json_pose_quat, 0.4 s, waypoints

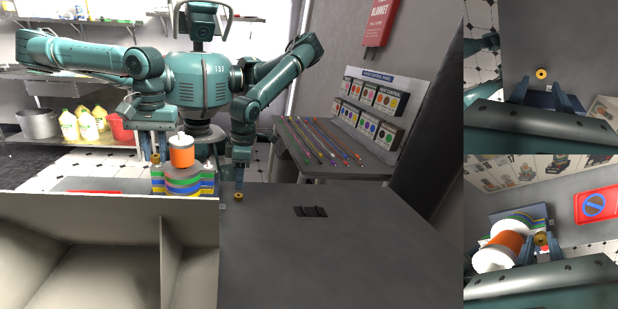R 458 -185 999, 0 0 -100, -27 -96 0, 25. L 458 38 895, 0 0 -100, 93 -37 1, 46. Base. Camera 969 -167 1253, -84 29 -45, 30 95 5
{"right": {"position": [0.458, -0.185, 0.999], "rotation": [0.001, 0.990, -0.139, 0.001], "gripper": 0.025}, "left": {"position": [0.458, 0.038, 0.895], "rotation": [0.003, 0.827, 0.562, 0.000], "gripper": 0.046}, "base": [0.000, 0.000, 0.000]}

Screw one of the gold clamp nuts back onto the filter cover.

{"right": {"position": [0.458, -0.184, 0.997], "rotation": [0.000, 0.989, -0.148, 0.000], "gripper": 0.040}, "left": {"position": [0.459, 0.038, 0.895]}}
